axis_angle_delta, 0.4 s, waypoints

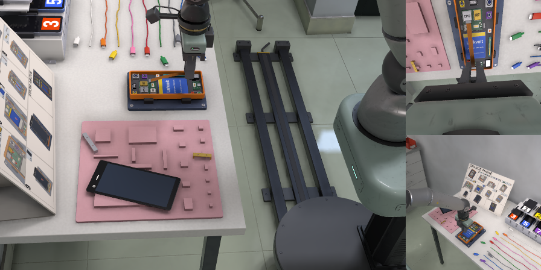R 505 -100 73, 1 0 -100, -1 -100 0, 11. Camera 645 897 918, -13 -68 -72, -99 10 8

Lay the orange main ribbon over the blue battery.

position: -0.6 -1.3 -0.6; rotation: -0.81 0.50 -0.30 0.2; gripper: 0.9
